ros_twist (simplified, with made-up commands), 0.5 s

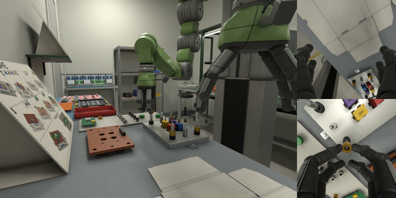R 415 -19 81, 0 0 -100, 61 79 0, 15, tips 19 -14 147, 18 17 147, -18 11 145, -18 -11 145. L 404 398 174, 0 0 -100, 83 -56 0, 126, tips 18 74 147, 18 -74 147, -18 -74 147, -18 74 147. Base. Camera 661 585 228, -38 -91 -16, -92 39 -1

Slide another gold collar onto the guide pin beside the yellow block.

right_twist: {linear: {x: 0.000, y: 0.000, z: -0.021}, angular: {x: 0.00, y: 0.00, z: 0.00}}
right_gripper: {position: 0.000}
right_thumb: {thumb_x: 0.000, thumb_y: -0.007, thumb_z: 0.002}
right_index: {index_x: 0.000, index_y: 0.011, index_z: 0.004}
right_middle: {middle_x: 0.000, middle_y: 0.011, middle_z: 0.004}
right_ring: {ring_x: 0.000, ring_y: -0.011, ring_z: 0.004}
left_twist: {linear: {x: 0.000, y: 0.000, z: 0.000}, angular: {x: 0.00, y: 0.00, z: 0.00}}
left_gripper: {position: 0.126}
left_thumb: {thumb_x: 0.000, thumb_y: 0.000, thumb_z: 0.000}
left_index: {index_x: 0.000, index_y: 0.000, index_z: 0.000}
left_middle: {middle_x: 0.000, middle_y: 0.000, middle_z: 0.000}
left_ring: {ring_x: 0.000, ring_y: 0.000, ring_z: 0.000}
cmd_vel: {linear: {x: 0.000, y: 0.000}, angular: {z: 0.000}}
